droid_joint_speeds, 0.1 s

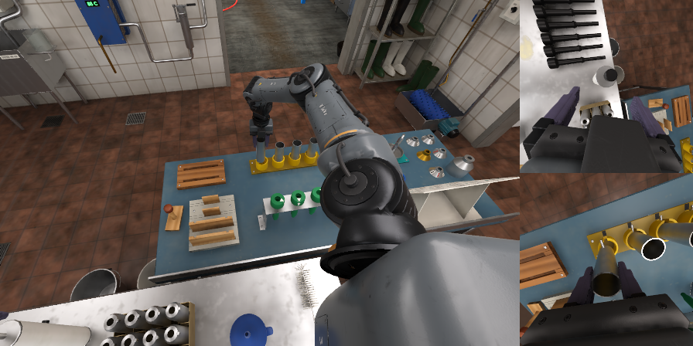R joints 52 82 -93 48 -55 22 -37, 253 -786 185, 0 0 -100, -98 -18 0, 42. L joints 45 -15 -18 77 7 -98 14, 667 -1 424, 40 -14 -91, -7 -99 12, 94. Torso joints 630. Base. Head -83 54. Camera 169 -73 934, 7 -59 -80, -99 -12 0

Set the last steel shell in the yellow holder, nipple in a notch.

[-0.06, -0.06, -0.02, -0.12, 0.05, 0.08, -0.03, 0.71, -0.01, 0.00, 0.00, 0.01, 0.00, 0.00, 0.00, 0.00, 0.001, 0.000, 0.000, 0.00, 0.00, 0.00]
